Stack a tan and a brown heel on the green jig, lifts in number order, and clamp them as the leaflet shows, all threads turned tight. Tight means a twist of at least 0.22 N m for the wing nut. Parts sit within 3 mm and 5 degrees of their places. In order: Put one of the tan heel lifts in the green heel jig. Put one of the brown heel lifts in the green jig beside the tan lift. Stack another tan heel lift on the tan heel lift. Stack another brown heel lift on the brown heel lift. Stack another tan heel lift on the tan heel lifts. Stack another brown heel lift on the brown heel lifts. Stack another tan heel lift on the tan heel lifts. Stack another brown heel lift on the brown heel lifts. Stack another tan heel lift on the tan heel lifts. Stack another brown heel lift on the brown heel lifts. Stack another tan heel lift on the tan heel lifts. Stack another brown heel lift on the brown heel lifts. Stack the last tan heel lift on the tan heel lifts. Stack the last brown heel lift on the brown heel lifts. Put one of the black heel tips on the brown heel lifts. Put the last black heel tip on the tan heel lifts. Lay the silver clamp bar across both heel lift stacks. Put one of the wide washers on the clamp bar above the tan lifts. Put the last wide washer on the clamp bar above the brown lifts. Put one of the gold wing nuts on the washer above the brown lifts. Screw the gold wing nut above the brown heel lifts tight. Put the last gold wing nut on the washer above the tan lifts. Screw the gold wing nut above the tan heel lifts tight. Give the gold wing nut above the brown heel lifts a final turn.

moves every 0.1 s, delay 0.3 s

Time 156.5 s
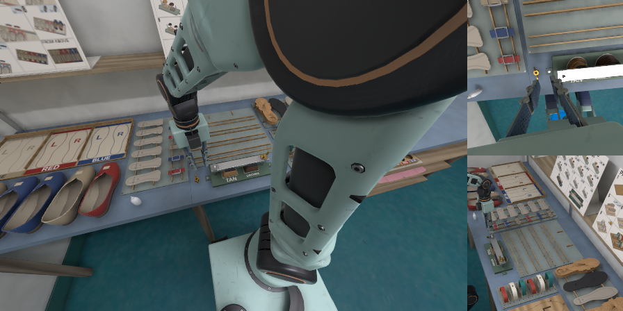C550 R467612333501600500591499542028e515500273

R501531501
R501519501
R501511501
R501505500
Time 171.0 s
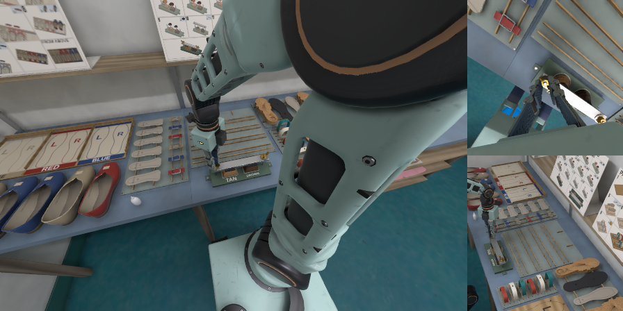C550 R479617337500600500549500587016e518499274

R500500500500547500500
R500500500500536500500
R500500500500528500500
R500500499500526500500
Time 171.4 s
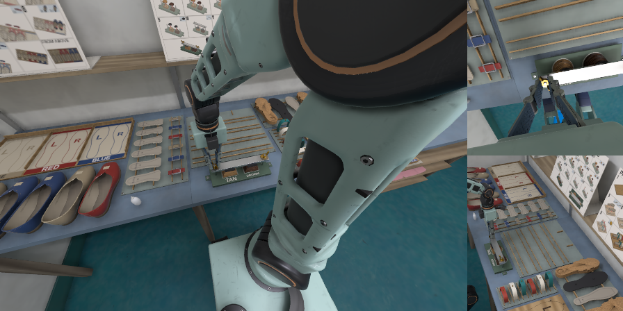C550 R479617337500600500594500534016e518499274

R500500499500525500500
R500500500500525500500
R500500500500525500500
R500500500500525500500
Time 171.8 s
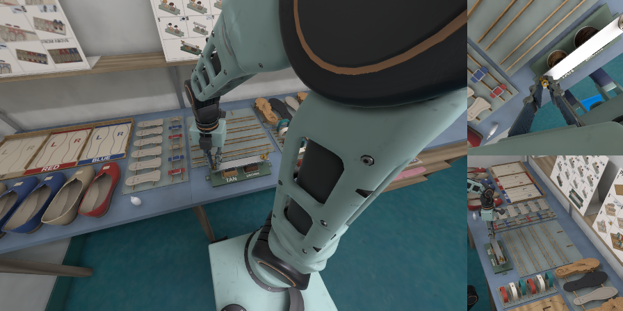C550 R479617337500600500599500486016e518499274

R500500500500525500500
R500500500500525500500
R500500500500526500500
R500500500500526500500
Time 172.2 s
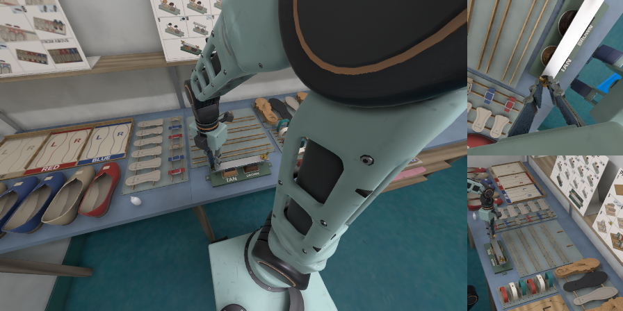C550 R479617337500600500584500446016e518499274

R500500500500526500500
R500500500500526500500
R500500500500523500500
R500500500500516500500
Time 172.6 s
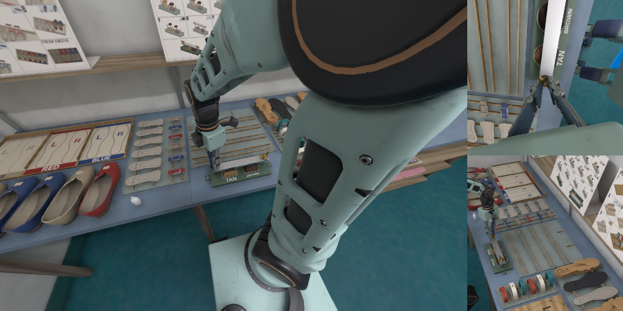C550 R479617336500600500559500419016e518499274

R500500500500511500500
R500500500500511500500
R500500500500511500500
R500500500500511500500
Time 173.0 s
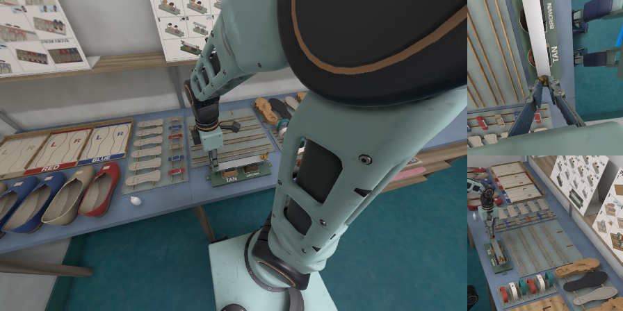C550 R479617336500600500535500406017e518499274

R500500500500511500500
R500500500500497500500
R500500500500493500500
hold
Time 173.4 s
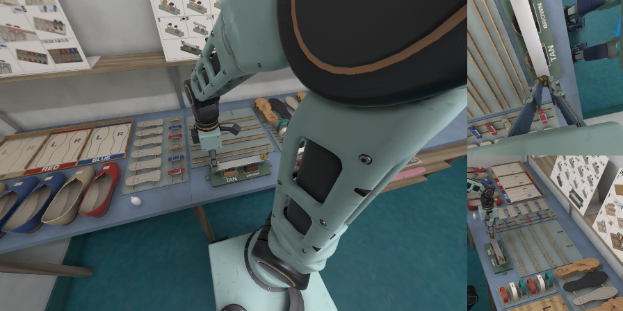C550 R479617336500600500524500403017e518499274

hold
hold
R500500500500500500518
hold
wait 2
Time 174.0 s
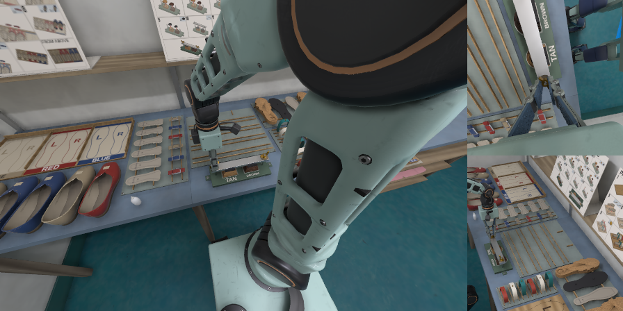C550 R479617336500600500527500404016e518499274

hold
hold
R501494500
R502483500
